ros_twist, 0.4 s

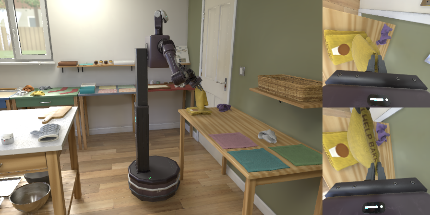R 432 -85 253, 67 13 -73, 74 -11 66, 7. L 431 60 251, 67 -13 -73, 74 12 66, 7. Base. Camera -402 -2100 676, 21 94 -27, 98 -22 0

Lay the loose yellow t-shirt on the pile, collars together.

right_twist: {linear: {x: 0.004, y: -0.008, z: -0.002}, angular: {x: 0.00, y: 0.00, z: 0.00}}
right_gripper: {position: 0.000}
left_twist: {linear: {x: 0.003, y: -0.008, z: -0.001}, angular: {x: 0.00, y: 0.00, z: 0.00}}
left_gripper: {position: 0.000}
cmd_vel: {linear: {x: 0.000, y: -0.001}, angular: {z: 0.001}}
